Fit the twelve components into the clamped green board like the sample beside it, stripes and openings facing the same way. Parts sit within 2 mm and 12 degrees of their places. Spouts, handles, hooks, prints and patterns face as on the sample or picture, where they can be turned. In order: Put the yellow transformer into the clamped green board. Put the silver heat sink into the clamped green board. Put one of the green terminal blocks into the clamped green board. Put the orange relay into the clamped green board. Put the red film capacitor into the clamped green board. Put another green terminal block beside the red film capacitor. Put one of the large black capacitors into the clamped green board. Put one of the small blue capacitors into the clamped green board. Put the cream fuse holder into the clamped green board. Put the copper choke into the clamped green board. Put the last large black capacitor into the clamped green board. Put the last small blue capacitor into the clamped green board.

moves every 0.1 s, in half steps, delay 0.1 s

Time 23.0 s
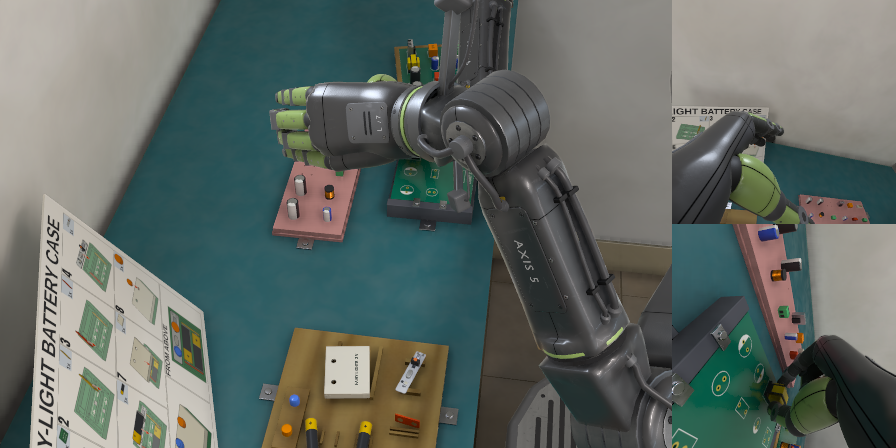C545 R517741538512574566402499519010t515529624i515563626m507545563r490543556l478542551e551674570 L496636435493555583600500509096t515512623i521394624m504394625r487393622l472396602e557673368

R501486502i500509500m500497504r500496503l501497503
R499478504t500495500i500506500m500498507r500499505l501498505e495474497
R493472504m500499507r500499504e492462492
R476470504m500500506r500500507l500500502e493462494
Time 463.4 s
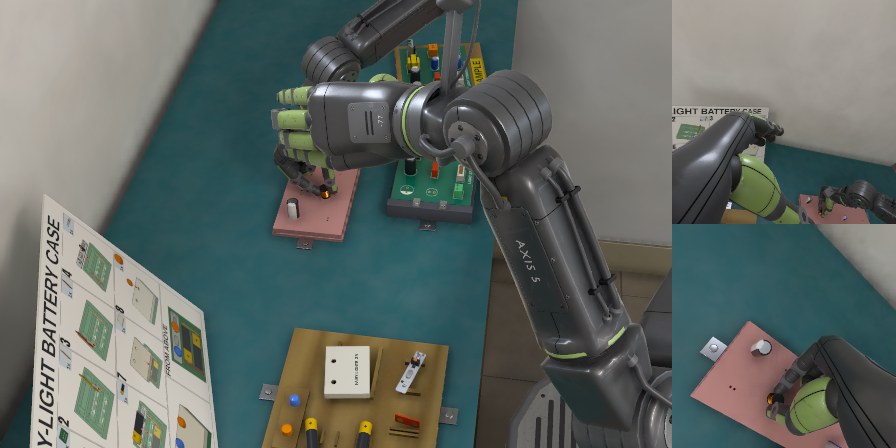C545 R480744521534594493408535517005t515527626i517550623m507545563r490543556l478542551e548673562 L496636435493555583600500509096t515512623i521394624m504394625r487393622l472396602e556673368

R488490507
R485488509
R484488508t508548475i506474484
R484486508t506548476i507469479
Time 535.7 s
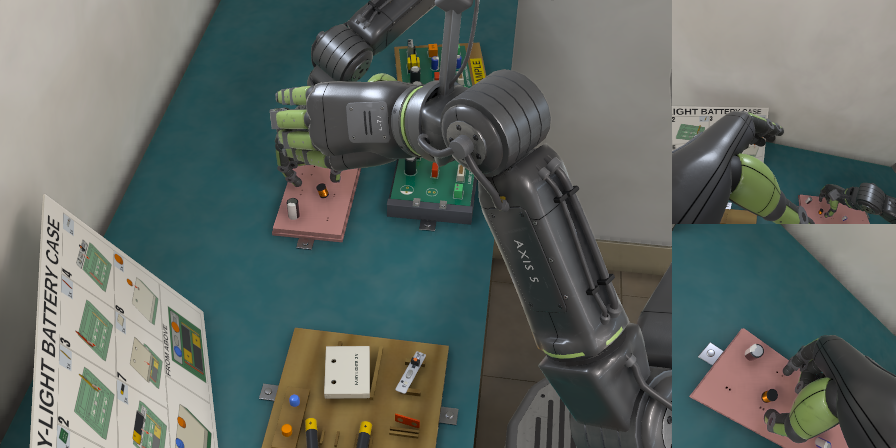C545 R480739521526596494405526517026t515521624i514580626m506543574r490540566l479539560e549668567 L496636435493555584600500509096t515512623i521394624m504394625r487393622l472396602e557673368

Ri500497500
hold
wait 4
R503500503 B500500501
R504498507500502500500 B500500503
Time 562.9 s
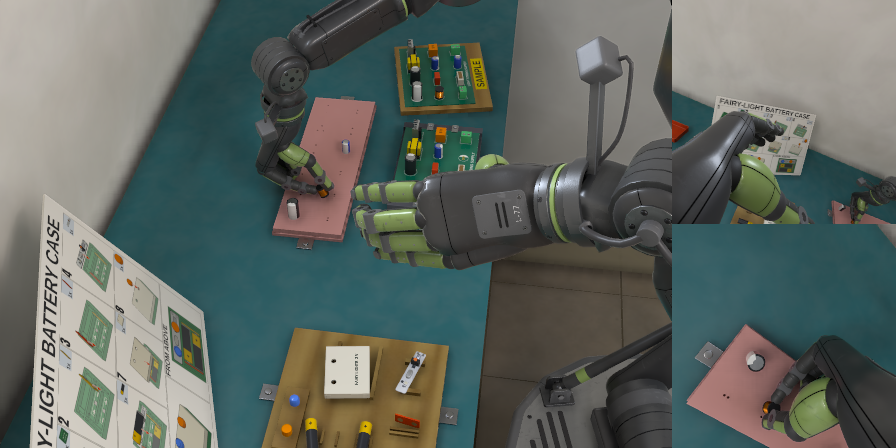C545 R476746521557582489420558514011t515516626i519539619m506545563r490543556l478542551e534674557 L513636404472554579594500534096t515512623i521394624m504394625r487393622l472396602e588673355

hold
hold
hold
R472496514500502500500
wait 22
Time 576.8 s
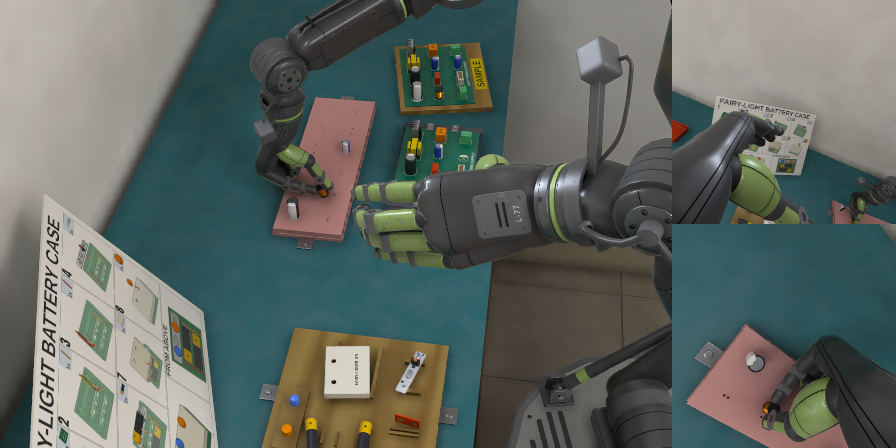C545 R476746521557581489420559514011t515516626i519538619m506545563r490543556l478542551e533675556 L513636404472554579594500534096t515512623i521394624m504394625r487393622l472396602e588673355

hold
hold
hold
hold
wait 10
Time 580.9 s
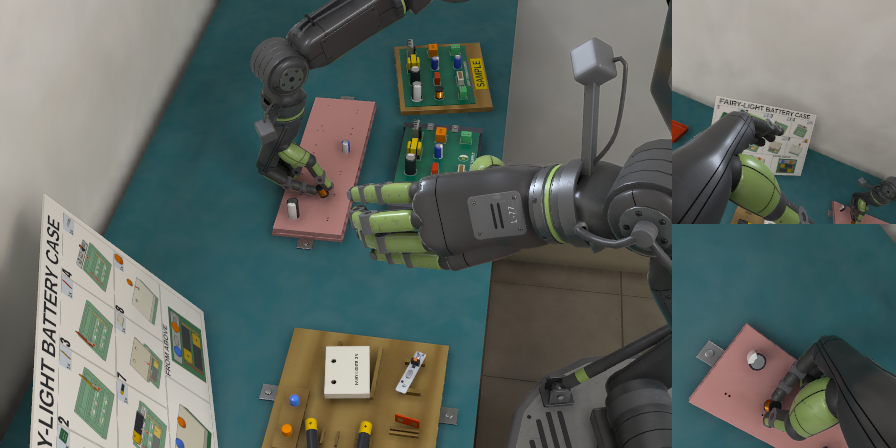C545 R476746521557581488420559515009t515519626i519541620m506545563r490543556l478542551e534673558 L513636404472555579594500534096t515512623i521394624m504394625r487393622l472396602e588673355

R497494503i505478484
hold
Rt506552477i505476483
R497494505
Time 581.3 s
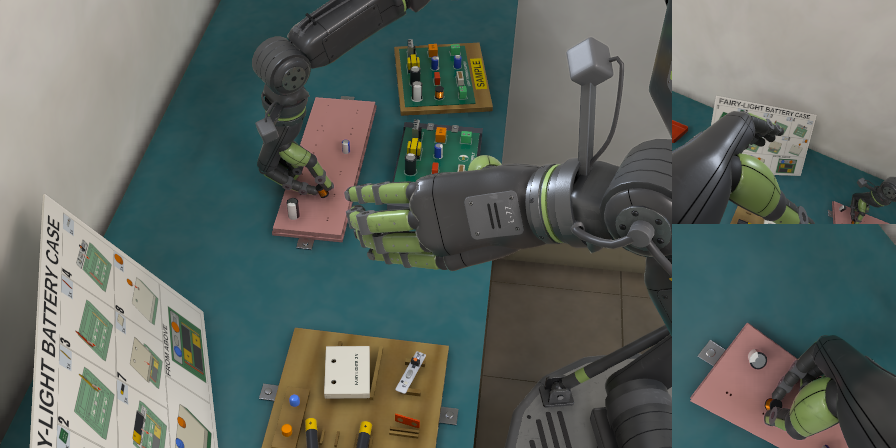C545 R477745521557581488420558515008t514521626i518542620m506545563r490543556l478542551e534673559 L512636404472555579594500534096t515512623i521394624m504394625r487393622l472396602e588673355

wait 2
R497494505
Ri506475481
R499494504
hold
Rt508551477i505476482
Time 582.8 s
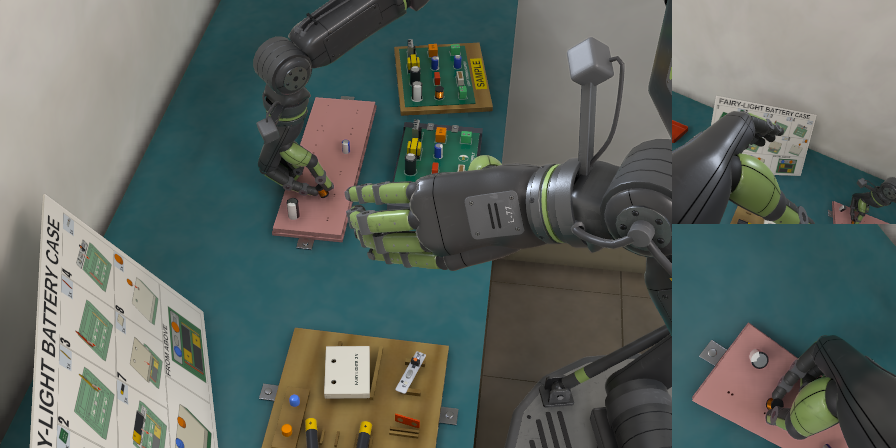C545 R477745520557581488420558515007t513522626i519543621m506545563r490543556l478542551e534672560 L512636404472555579594500534096t515512623i521394624m504394625r487393622l472396602e588673355

Rt509550478i506475482
hold
Rt506537488i504482488
Rt501511498i501494497
Rt500499500i500501500
Rt500497499i500503500
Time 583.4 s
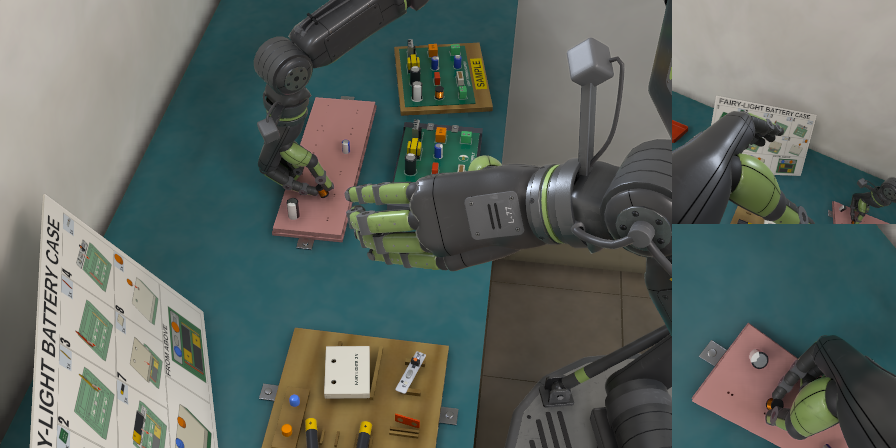C545 R477745520556582488420558515008t513521626i518544621m506545563r490543556l478542551e534672560 L512636404472555579594500534096t515512623i521394624m504394625r487393622l472396602e588673355

Rt500497499i499507501m500500501
Rt501499499i498520504m500501503r500498503l500499501
Rt502503499i497521504m500498506r500498506l501498505
Rt502506500i498518504m500496506r500499505l500498504
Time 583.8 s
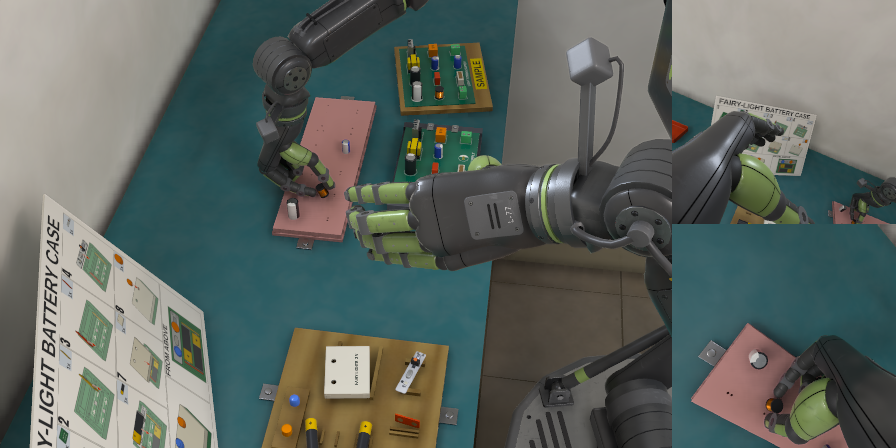C545 R477745520557581488420558515015t513517625i518550622m506546564r490542556l478542551e534672560 L512636404472555579594500534096t515512623i521394624m504394625r487393622l472396602e588673355

Rt501506500i497519504m500498506r500500503l501498506
Rt501505500i497520504m500500505r500500502
Rt501505500i497522504r500500502l501500504
Rt501505499i497524504r500500502l500500502
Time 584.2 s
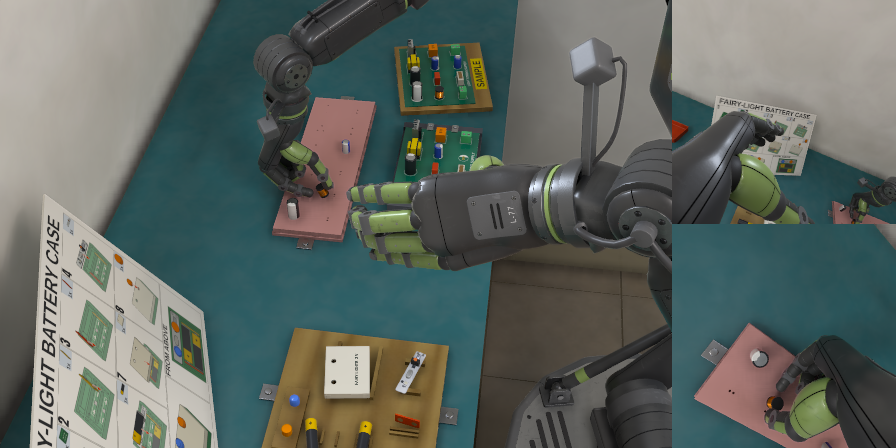C545 R477744520557582488420558515013t515522625i517557622m506543572r490541562l479539557e534672560 L512636404472555579594500534096t515512623i521394624m504394625r487393622l472396602e588673355

Rt501506499i496526504m500500501r500500502
R500504506502500507500i496527503m500500501r500500502
R502502507503500513500t501506499i496529503
R508502508505500522500i496529503r500500502
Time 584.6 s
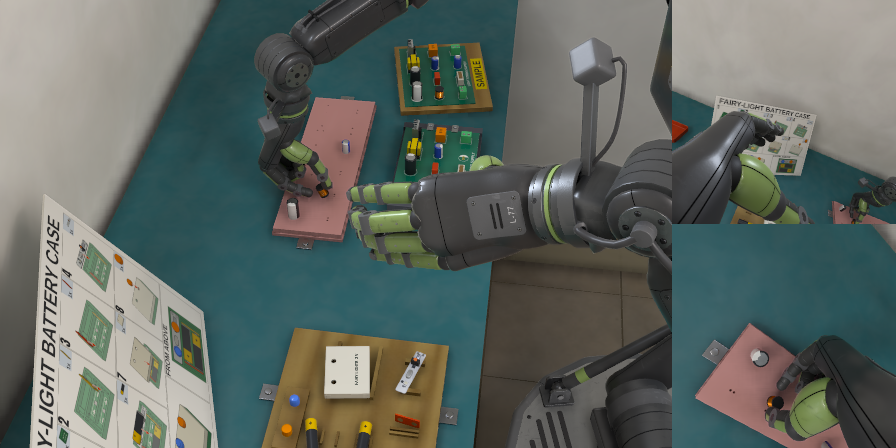C545 R477744520556582488420557515013t515523625i516559623m506543573r490541564l478539559e534671561 L512636404472555579594500534096t515512623i521394624m504394625r487393622l472396602e588673355

R515502508505500528500t500506499i496528502
R517502506506500532500i496527501
R517504506507500531500i496525500
R515506506504500524500t499501500
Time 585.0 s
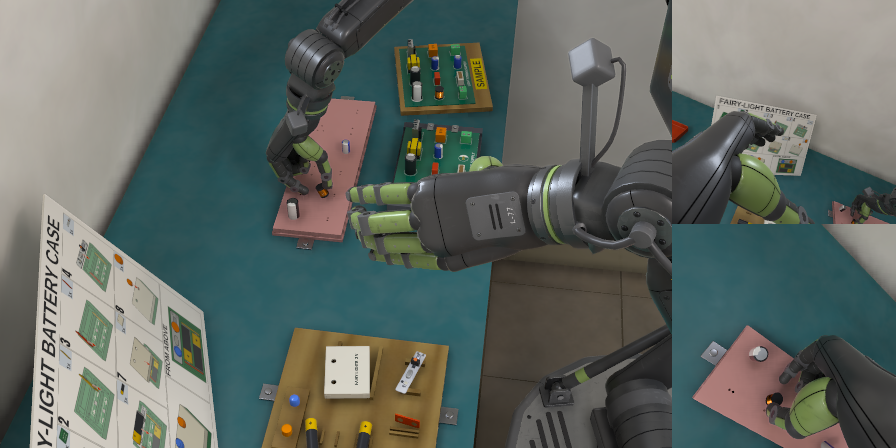C545 R478742520538592491409539516014t516528624i515571626m506543574r490541566l478539559e538668571 L512636404472555579594500534096t515512623i521394624m504394625r487393622l472396602e588673355

R512506503502500515500t500498500i498515500
Rt500497500i499509500
R503506505502502500500t500497501i499506501
Ri500503501
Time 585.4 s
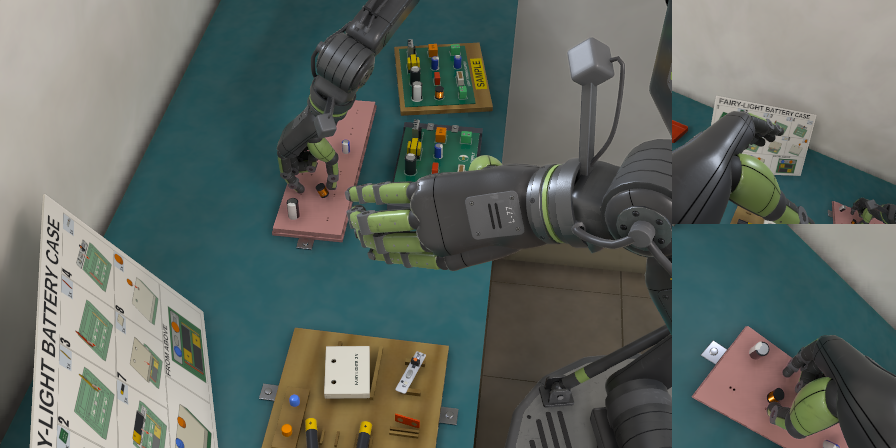C545 R480742520525597493405526517019t515528624i513581626m506543574r490541566l478539559e540667575 L512636404472555579594500534096t515512623i521394624m504394625r487393622l472396602e588673355

Ri500501501
Rt500505500i501492500
Ri501487499
R505504503500500500500t500505500i501485499
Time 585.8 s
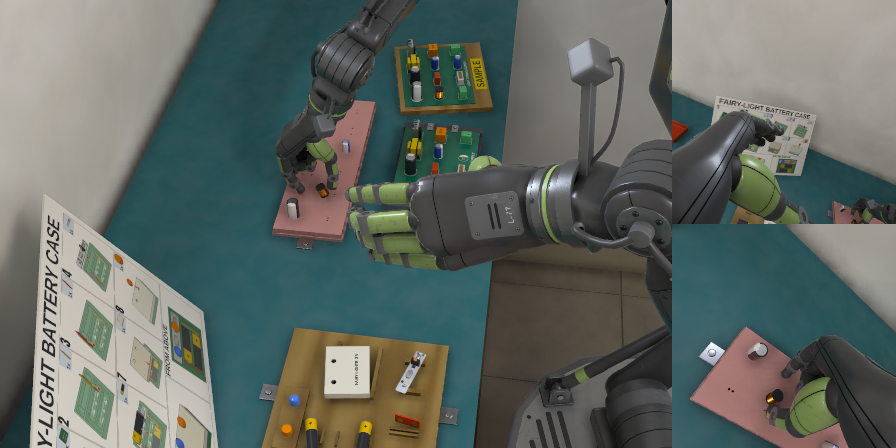C545 R479742520525597493405525518019t515527625i514578627m506543574r490541566l478539559e540667575 L512636404472555579594500534096t515512623i521394624m504394625r487393622l472396602e588673355

Rt500500499i501491498
Rt500507498i501489497m500500499r500500499l501500499
R504498501t500510497i501489497m500500498r500500497l501501498
Rt501511497i501490497m500500497
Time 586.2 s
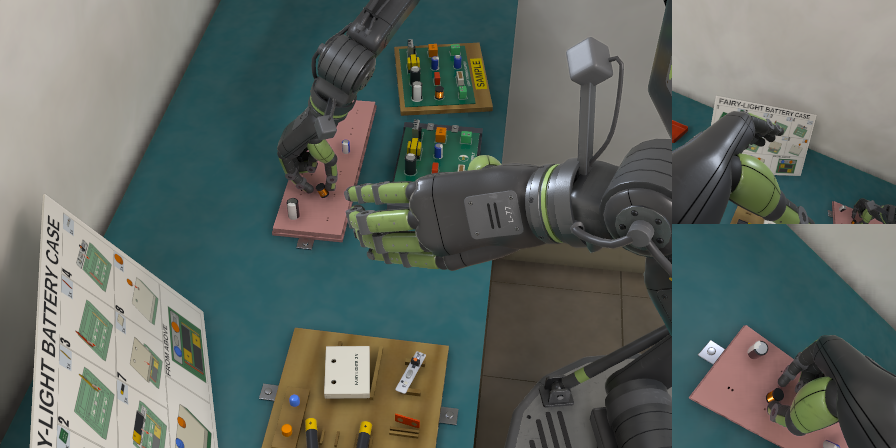C545 R480743521525597493405525518008t515531624i516564625m506543574r490541566l479539559e540667576 L512636404472555579594500534096t515512623i521394624m504394625r487393622l472396602e588673355

Rt501510497i501493498m500500497r500500497l500501498
Rt501511497i501492498
Rt501512497i501492498m500500498r500500498l500500498
Rt502513496i502491497
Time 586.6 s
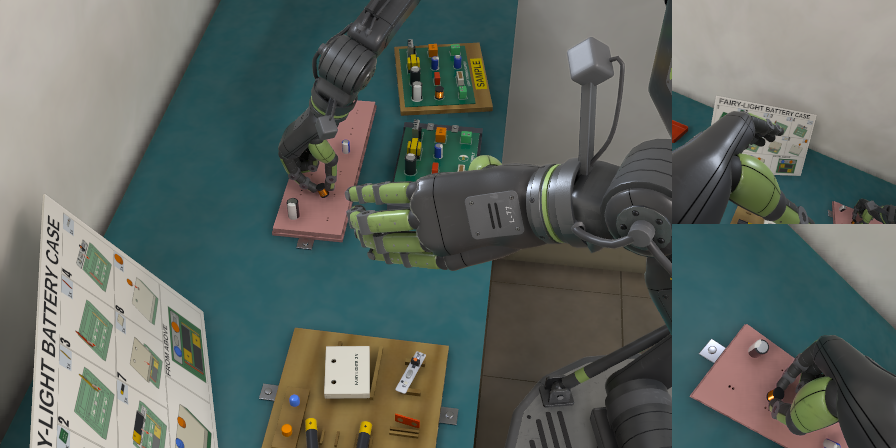C545 R480743520525597494405526518003t515533624i516559624m506543571r490541563l479540557e540667576 L512636404472555579594500534096t515512623i521394624m504394625r487393622l472396602e588673355

Rt502516495i502489496
Rt502517495i502488496m500500499r500501499
R500498502500500498500t502518494i502487495
R497500503500500492500t502519494i502486495m500500499r500501499l500500499e493494488
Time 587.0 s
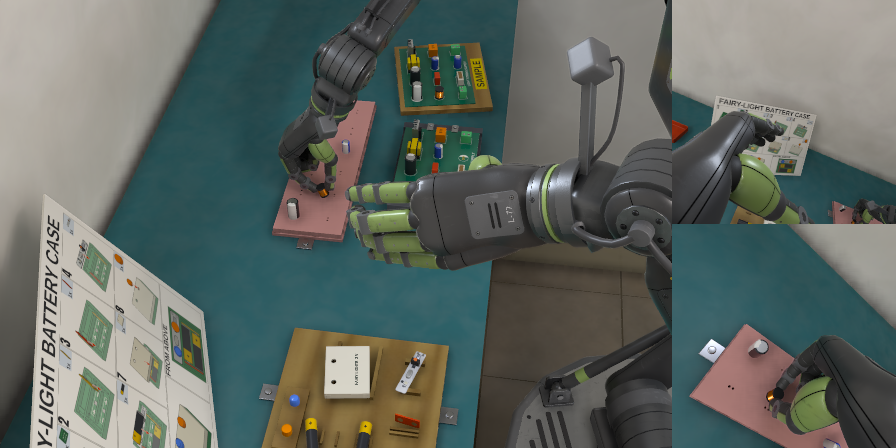C545 R480742521525597493405526518002t515534624i516558624m506544569r490541562l479540555e540667576 L512636404472555579594500534096t515512623i521394624m504394625r487393622l472396602e588673355

R493500502497500487500t503520493i503484494m500500499r500500499
R493500504498500485500t503522492i503484493
R493502504497500487500t503524491i503484493m500500499r500500499
R493500502498500491500t503526490i502483493l500501499
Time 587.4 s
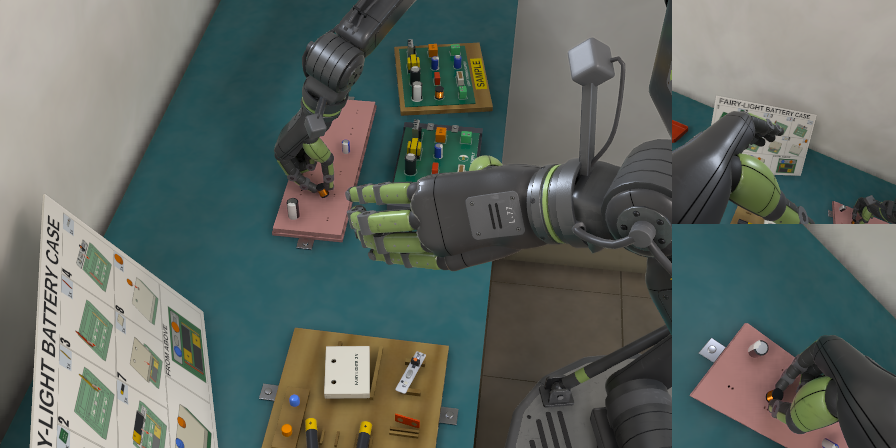C545 R480743521533594493407534517002t515533624i517556624m506544568r490541560l479540555e539667573 L512636404472555579594500534096t515512623i521394624m504394625r487393622l472396602e588673355

R496498501499500498500t503528489m500500499
Rt504529488i503483492r500500499
Rt504530487i503482491m500501499
R497500503500500500500
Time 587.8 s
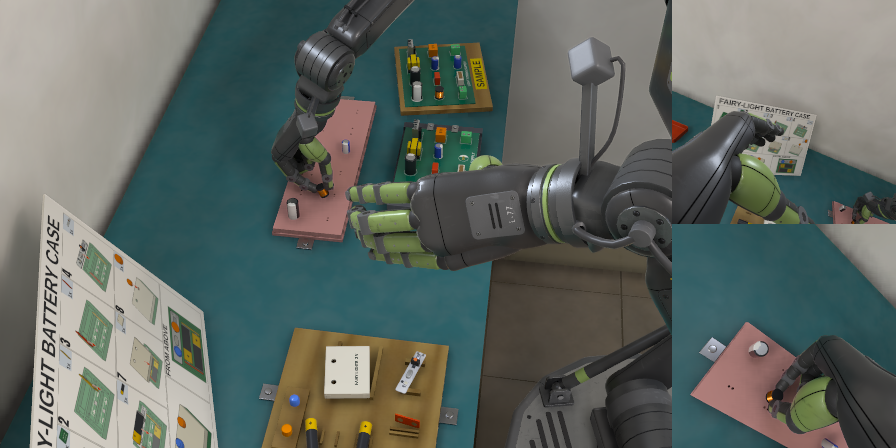C545 R479743521536593492409537517002t515532625i516556624m506544567r490541560l478541554e538667572 L512636404472555579594500534096t515512623i521394624m504394625r487393622l472396602e588673355

R494500500498500493500t504532486i500480490m500500499r500501499
R489500503497500487500t505533485m500500499l500500499
R485500509498500485500t505531486i495483491
R488500516499502487500t509533485i502478488m500500499
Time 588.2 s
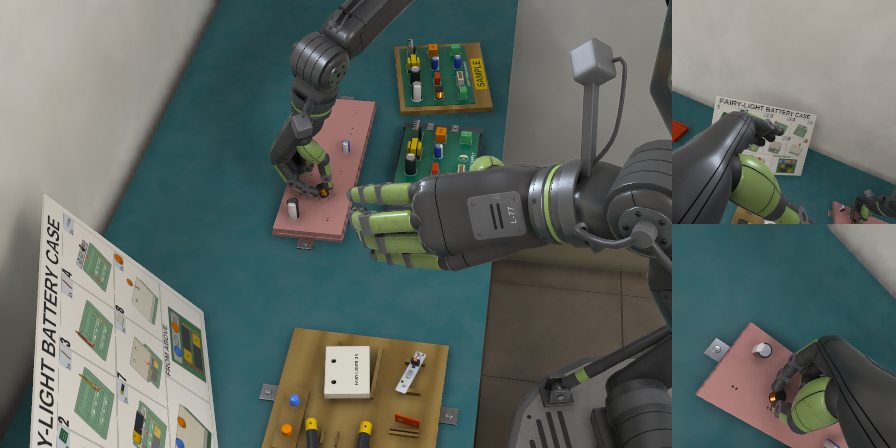C545 R479743519541591491411542516001t510533624i519553623m506544566r490542559l478541553e537668569 L512636404472555579594500534096t515512623i521394624m504394625r487393622l472396602e588674355

R491498518500502494500t511535484r499500499
Rt512538483m500500499
Rt511539482i503479488
hold
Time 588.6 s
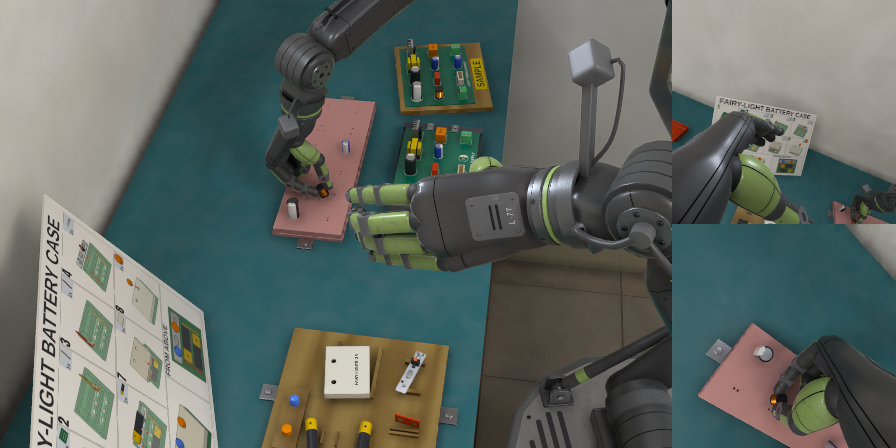C545 R479743519547588489414548515002t509531624i518551622m507544565r490542558l478541553e536669567 L512636404472555579594500534096t515512623i521394624m504394625r487393622l472396602e588673355

R494496515t508529489i502484492
R498496510500500500500t502509498i500495498
R500494506t501499500i501501500
R500494506500500500500t501497500i500503500
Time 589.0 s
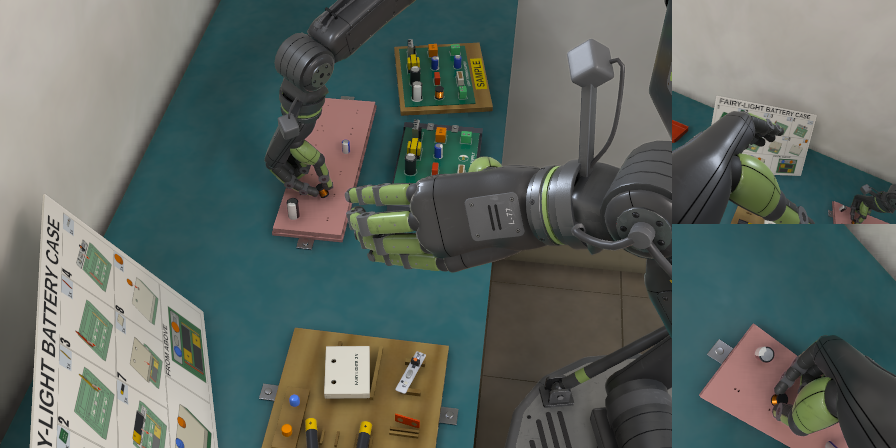C545 R479743519547588489414548515003t508530624i518551622m507544565r489542558l478541553e536669567 L512636404472555579594500534096t515512623i521394624m504394625r487393622l472396602e588673355

Rt501494500i500506501m500500501
R502494507501500502500t504493499i499514502m500499505r500500503l500500502
R505496503501500504500t505496499i498517502m500500503r500500504
R506498501502500507500t505500500i498509502m500500506r500499503l501498505
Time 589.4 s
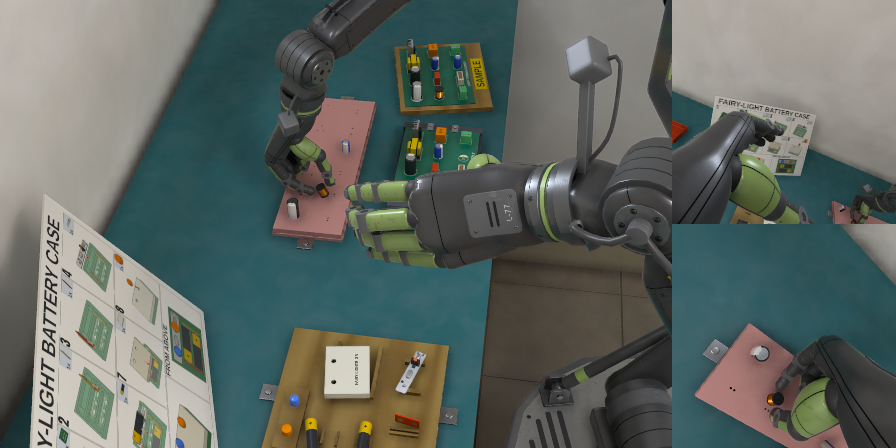C545 R478742520546588489413547515014t511524624i518562624m507543567r490542559l478541554e536669568 L512636404472555579594500534096t515512623i521394624m504394625r487393622l472396602e588673355

R507498504501500511500m500500505r500500502
R507498506503500511500t501502501i498501501m500500505r500500502l501499504
R507498506503502511500r500500502
R505496503502502509500i499502500r500500502
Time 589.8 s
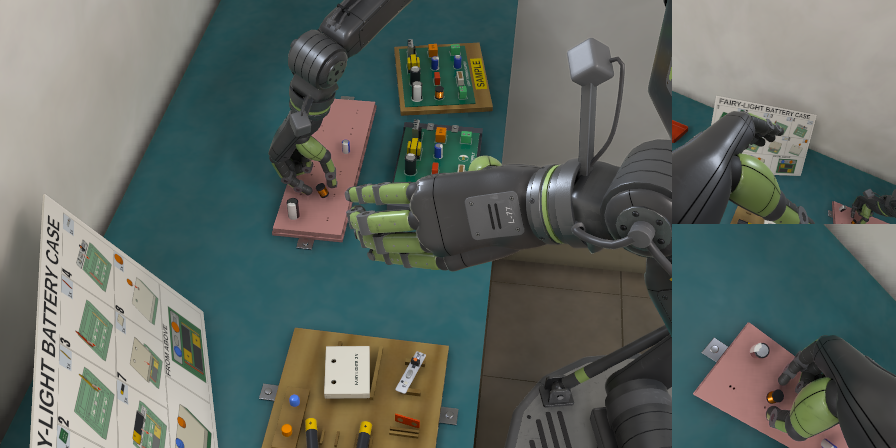C545 R479742520540591491410541516016t514524624i516567625m507543573r490542562l479539558e537668571 L512636404472555579594500534096t515512623i521394624m504394625r487393622l472396602e588673355

R505496503t501501500r500500502
R503498503500500502500
Rr500499501
hold
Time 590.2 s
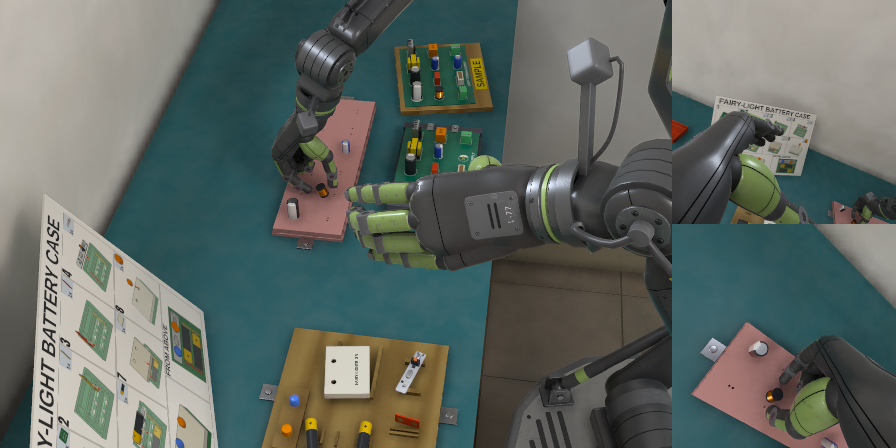C545 R479742521536593491409537517016t515525625i515568625m507544574r490542565l479539559e538667572 L512636404472555579594500534096t515512623i521394624m504394625r487393622l472396602e588673355

Rr500499501
R502498500t500506500i500496500m500500501
R504502499
R507504498501500502500t500506500i500495500
R505504497t500505500i501495500
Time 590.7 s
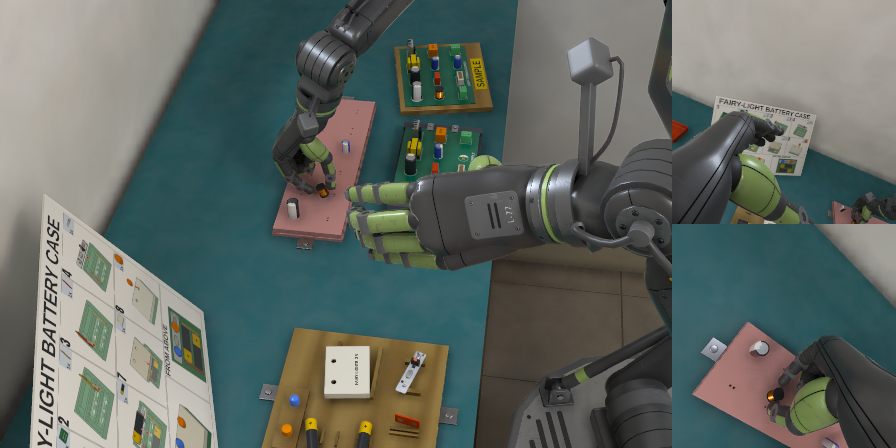C545 R480743520536593492409537517009t515530625i515565625m507544574r490540566l479539559e538667572 L512636404472555579594500534096t515512623i521394624m504394625r487393622l472396602e588673355

Rt500505500e496496493
R504502499t500500499i501495500
Rt500500499i501495500
Ri500498500
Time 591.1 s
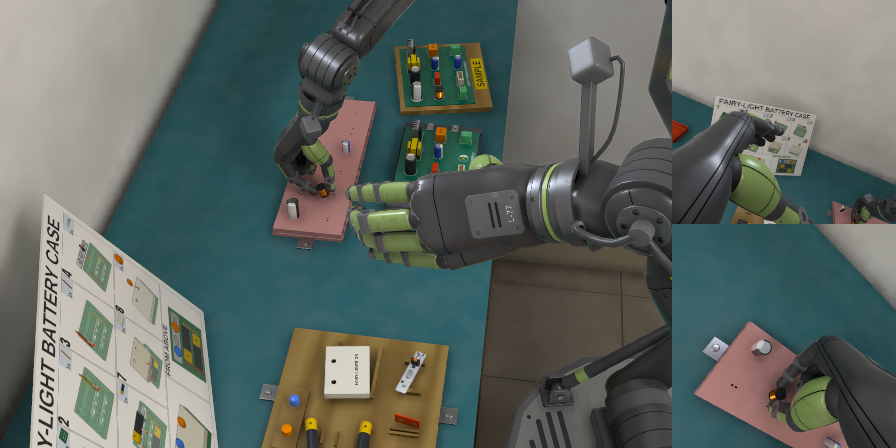C545 R480743520535593492408536517005t515533625i516561625m507544575r490540566l479539559e538666572 L512636404472555579594500534096t515512623i521394624m504394625r487393622l472396602e588673355

Rt502519495i502486495m500500498r500500499l500500499
Rt504533487i505473486m500500497r500500497l500500497
Rt506542479i508464478l501500497
Rt506540479m500500497r500500497
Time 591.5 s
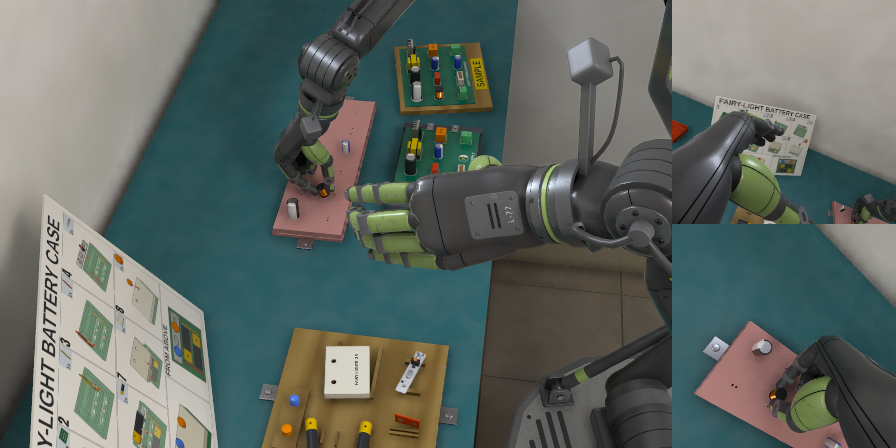C545 R480743520535593492408536517001t515534624i516558625m507544572r490540564l478539557e538667572 L512636404472555579594500534096t515512623i521394624m504394625r487393622l472396602e588673355

Rm500500497r500500497l501501498
Rt507540478m500500497l501501498
Rm500500497r500500497l500501498
R499500504499500496500
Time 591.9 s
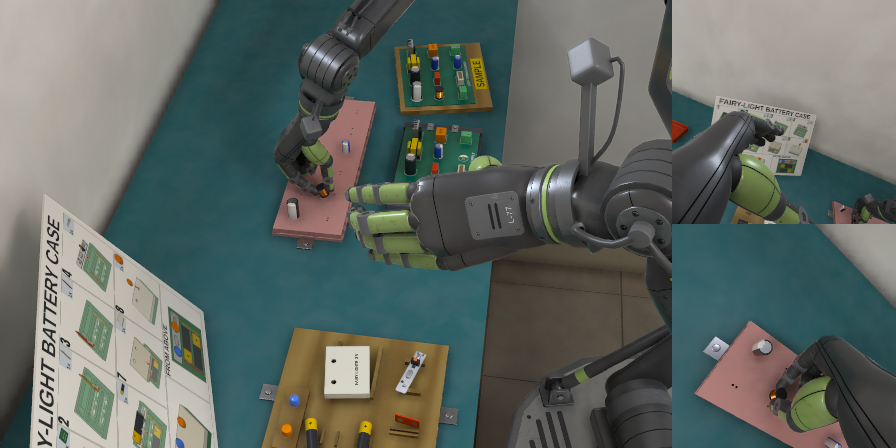C545 R480743520535593492408536517001t514535624i516557625m507544569r490540561l479540555e538667572 L512636404472555579594500534096t515512623i521394624m504394625r487393622l472396602e588673355

R495500505499500489500m500500497r500501497l500500498
R493500504498500485500
R490500506498500485500m500500497r500501498l500501498
R492500506497500489500
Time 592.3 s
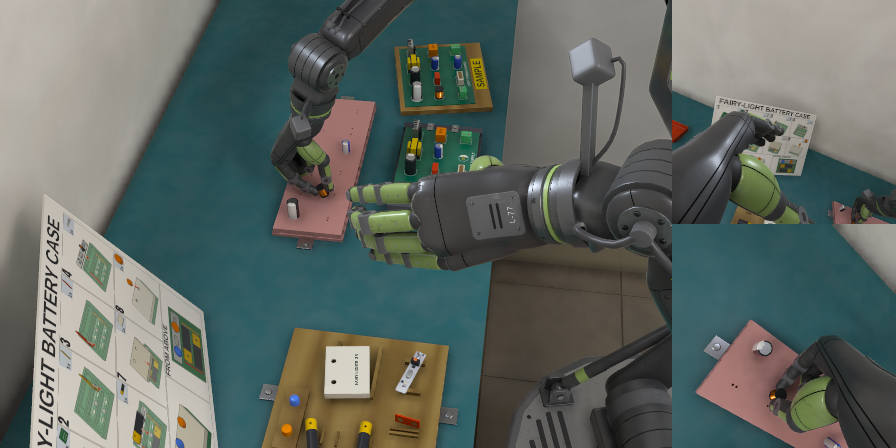C545 R480743520543590491412544516002t514534624i516557624m507544566r490541558l479540553e537668570 L512636404472555579594500534096t515512623i521394624m504394625r487393622l472396602e588673355

R495498505t507542477i507467480m500500497r500501498
hold
hold
R492498506500500494500
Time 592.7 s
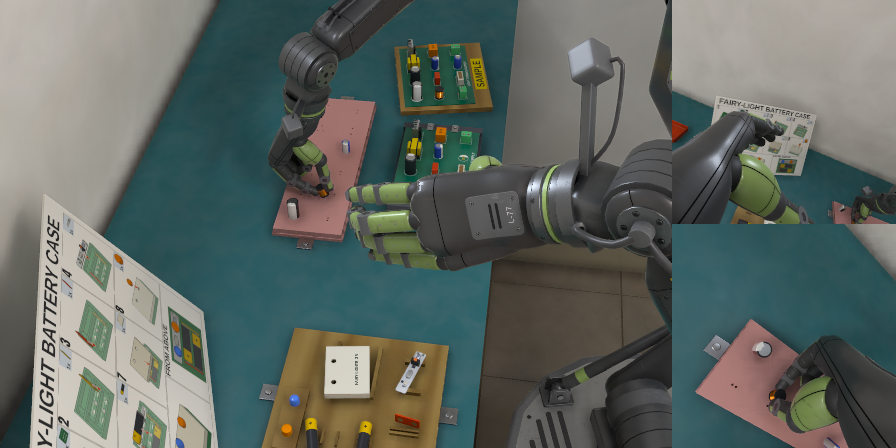C545 R479743520546588490413547516002t514533625i517556624m507544563r490542556l478541552e536669568 L512636404472555579594500534096t515512623i521394624m504394625r487393622l472396602e588673355

R490500506499500487500
R488500507498500485500
R486498507497500487500i507469482m500501500r500501500l500501499
R488498507498502493500
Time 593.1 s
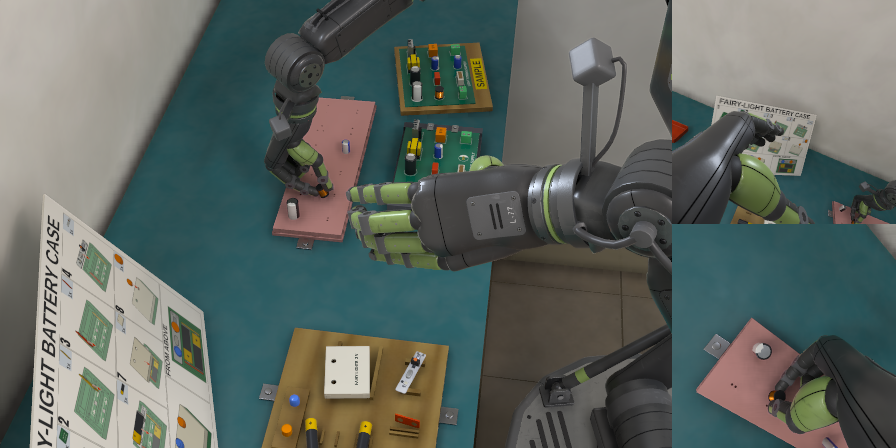C545 R479744520555583489418556515003t515531625i517554624m507544563r490542556l478541551e535670564 L512636404472555579594500534096t515512623i521394624m504394625r487393622l472396602e588673355

R490496506499502498500i506471483
hold
hold
R488496507499500498500
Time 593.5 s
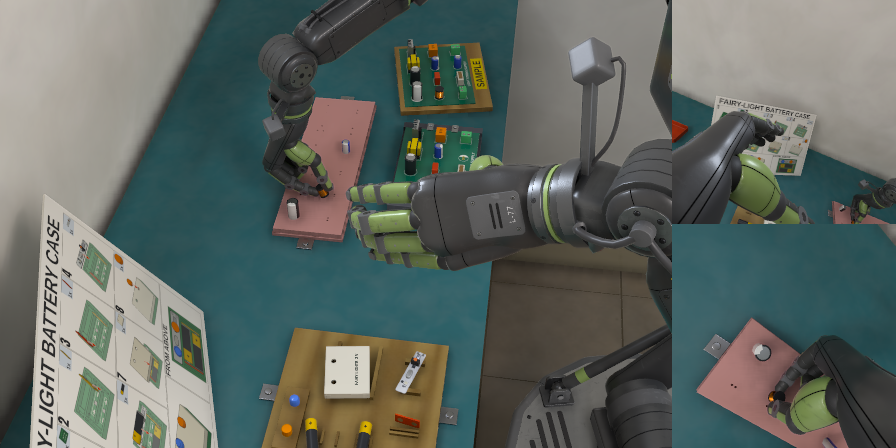C545 R479744520557582488420558514004t515531625i517553623m507545563r490543556l478542551e534671562 L512636404472555579594500534096t515512623i521394624m504394625r487393622l472396602e588673355

R485496509499500496500
R484496508500502494500t507546476i506473484
R483496510500502494500
Rt506546476i507471481
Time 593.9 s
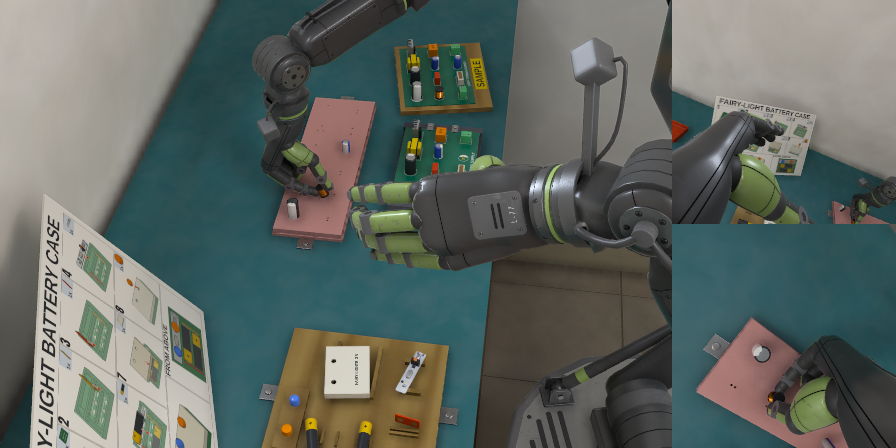C545 R479744520560579488422561514005t515529625i517552623m507545563r490543556l478542551e534672559 L513636404472555579594500534096t515512623i521394624m504394625r487393622l472396602e588673355

hold
hold
R483494510
R481494510498502500500
R481494512
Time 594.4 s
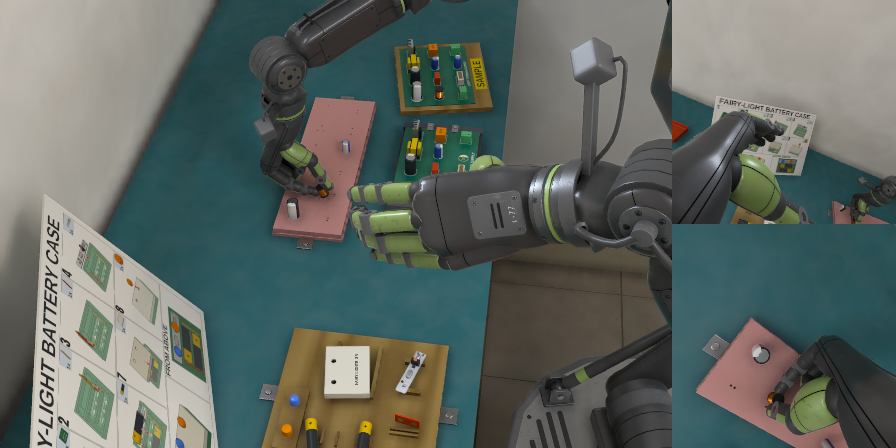C545 R478745520561578488423562514005t515528626i517551622m507545563r490543556l478542551e533673558 L513636404472555579594500534096t515512623i521394624m504394625r487393622l472396602e588673355

R479494511
hold
hold
R479492511
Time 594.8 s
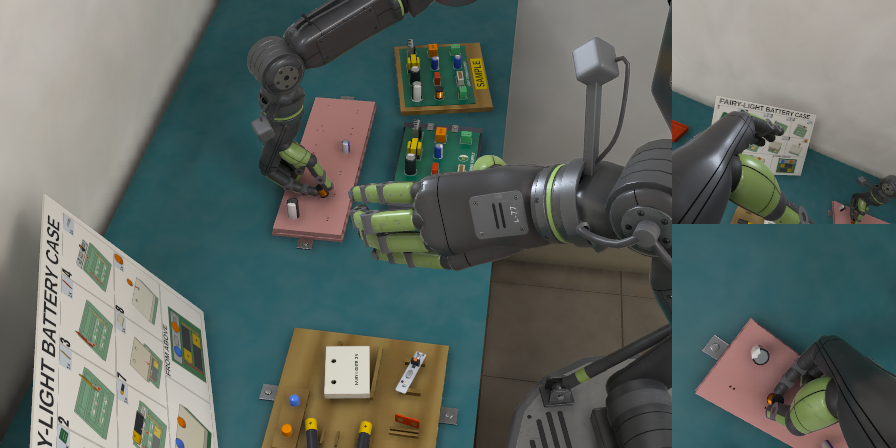C545 R478745520562578487424563513006t515526626i517550622m507545563r490543556l478542551e533673556 L513636404472555579594500534096t515512623i521394624m504394625r487393622l472396602e588673355

R476492513
R474492512
R474492512501502504500
Ri506475484
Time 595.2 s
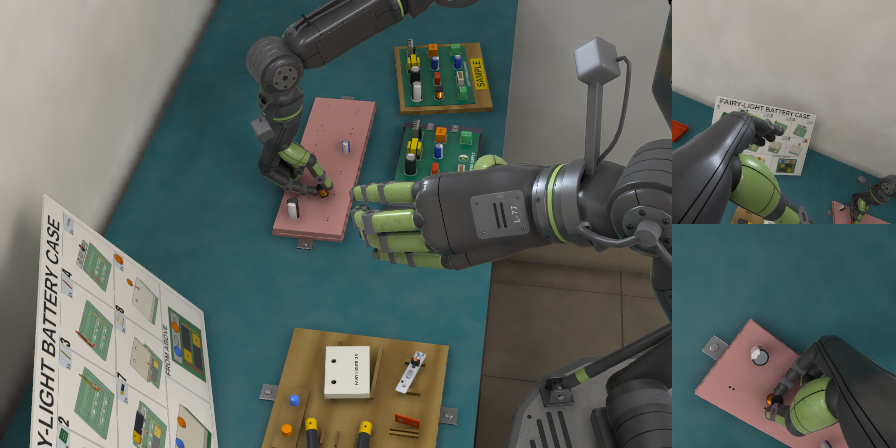C545 R478745521562577488424563513006t515525626i518548622m507545563r490543556l478542551e533674556 L513636404472555579594500534096t515512623i521394624m504394625r487393622l472396602e588673355

hold
hold
R474492512
hold
R474492512
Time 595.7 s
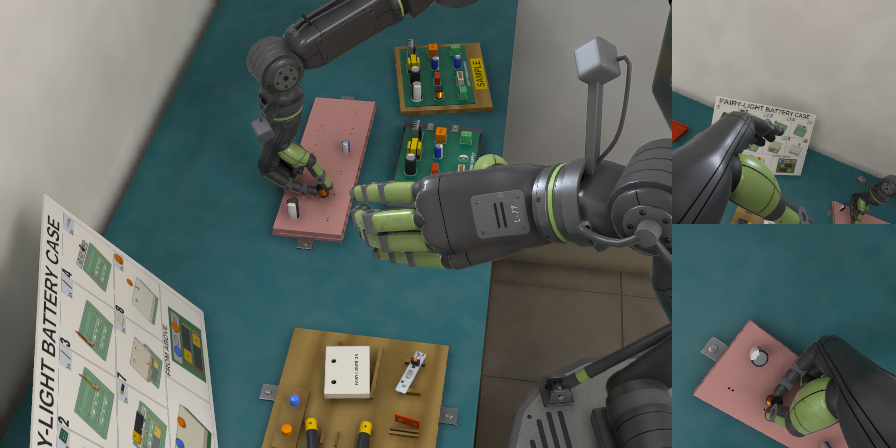C545 R478745521561578488423563514007t515524626i518547621m507545563r490543556l478542551e533674556 L513636404472555579594500534096t515512623i521394624m504394625r487393622l472396602e588673355

hold
R474492512
hold
Ri505477484
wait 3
R472492512
hold
hold
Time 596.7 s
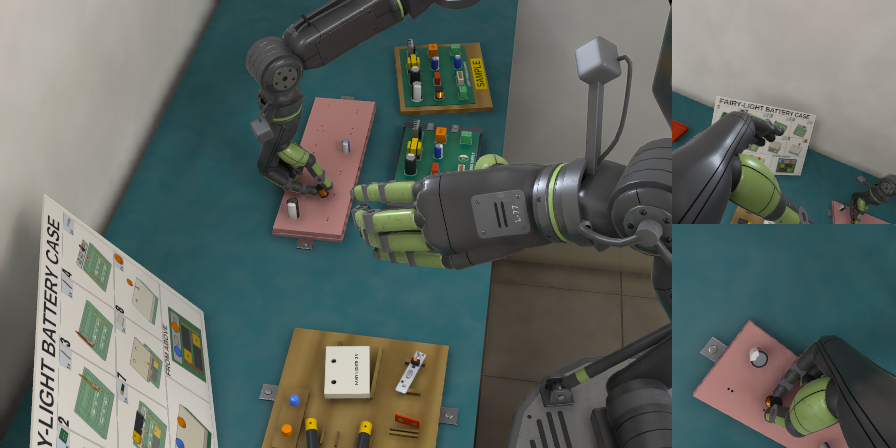C545 R477745521561578488423563514007t515523626i518546621m507545563r490543556l478542551e533674555 L513636404472554579594500534096t515512623i521394624m504394625r487393622l472396602e588673355

hold
hold
Rt506553475
hold
hold
hold
hold
hold
hold
Ri505479485
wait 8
R472490514
hold
hold
hold
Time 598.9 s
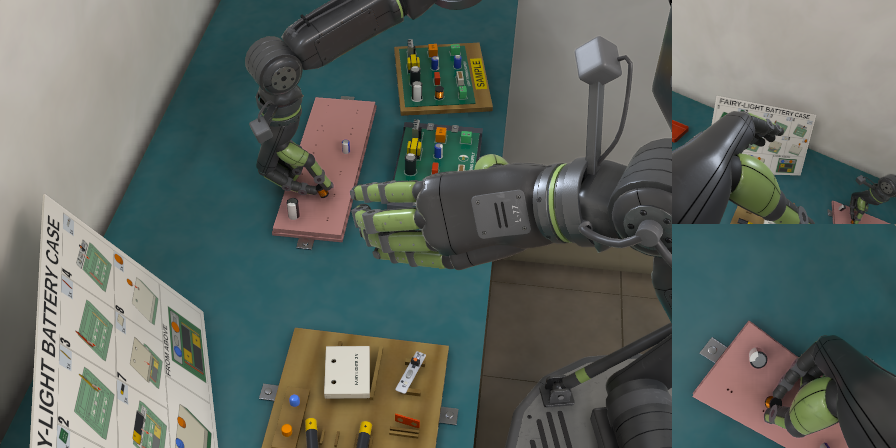C545 R477745521562578488423563514008t515522626i518545620m507545563r490543556l478542551e533674555 L513636404472555579594500534096t515512623i521394624m504394625r487393622l472396602e588673355

hold
hold
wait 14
R472490514500502502500
hold
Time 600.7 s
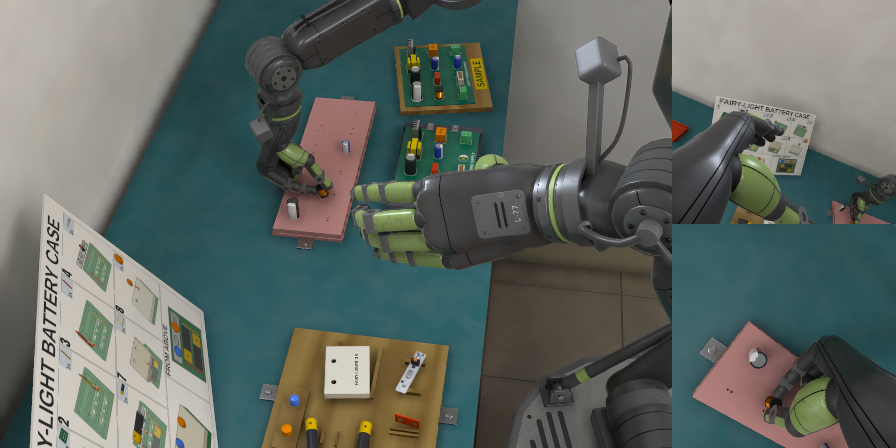C545 R477745521562578488423563513008t515522626i518545620m507545563r490543556l478542551e533674555 L513636404472554579594500534096t515512623i521394624m504394625r487393622l472396602e588673355

hold
hold
hold
hold
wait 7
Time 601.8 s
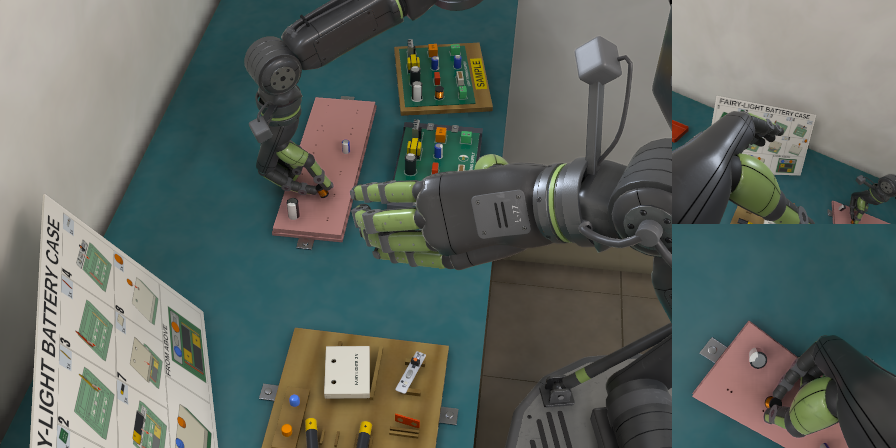C545 R477745521562578488424563513008t515522626i518545620m507545563r490543556l478542551e533674554 L513636404472554579594500534096t515512623i521394624m504394625r487393622l472396602e588673355

hold
hold
hold
hold
hold
hold
hold
hold
R472490512
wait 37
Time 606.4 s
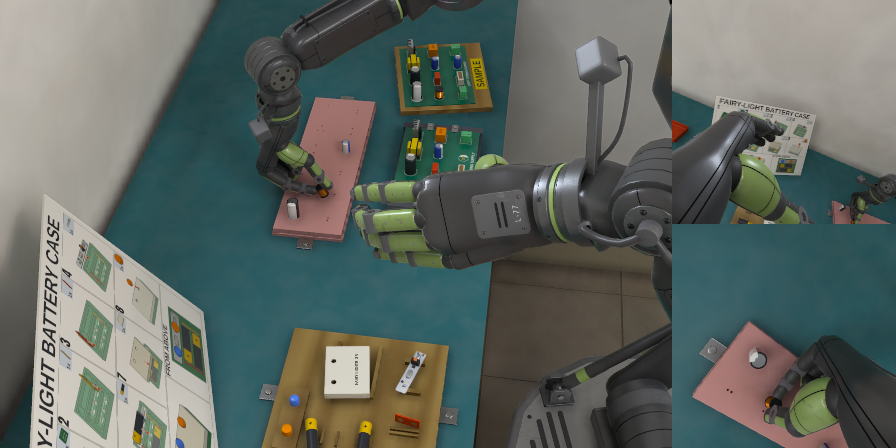C545 R477745521562578488424563513008t515522626i518545620m507545563r490543556l478542551e533674554 L513636404472554579594500534096t515512623i521394624m504394625r487393622l472396602e588673355

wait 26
R472490512501502504500
R470490513500502506500
hold
hold
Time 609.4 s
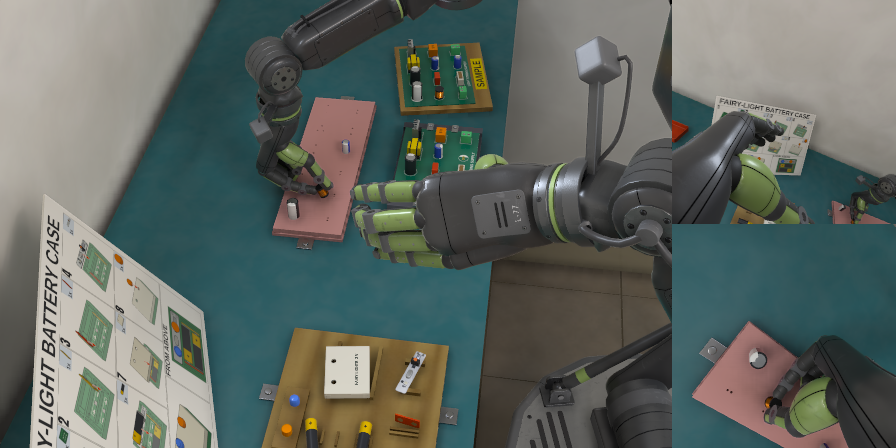C545 R477745521561578488423562513008t515522626i518544620m507545563r490543556l478542551e533674555 L513636404472554579594500534096t515512623i521394624m504394625r487393622l472396602e588673355

hold
hold
hold
Ri504481487
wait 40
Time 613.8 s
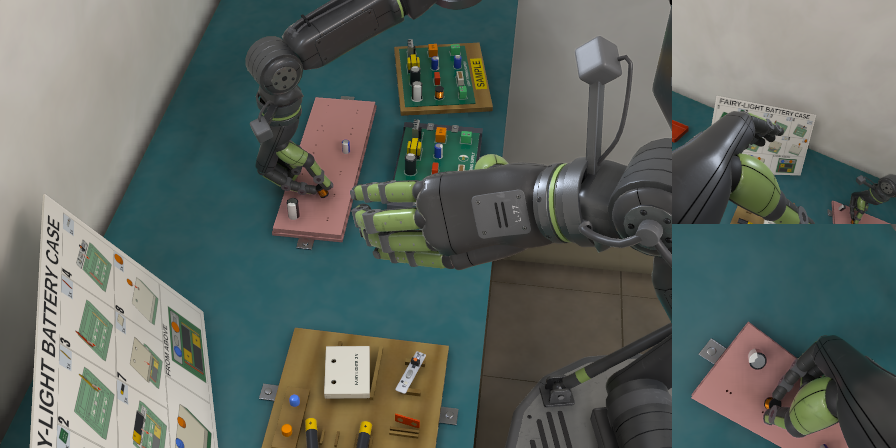C545 R477745521561579488423562513008t515521626i519543620m507545563r490543556l478542551e533674555 L513636404472554579594500534096t515512623i521394624m504394625r487393622l472396602e588673355

hold
hold
R472492514
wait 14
R472492514501502504500
hold
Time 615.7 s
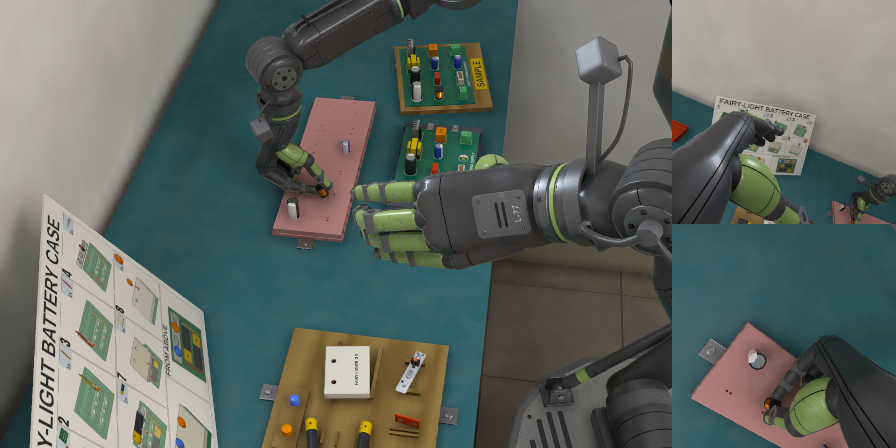C545 R477745521561579488423562513008t515521626i519543620m507545563r490543556l478542551e533674555 L513636404472554579594500534096t515512623i521394624m504394625r487393622l472396602e588673355

hold
hold
hold
hold
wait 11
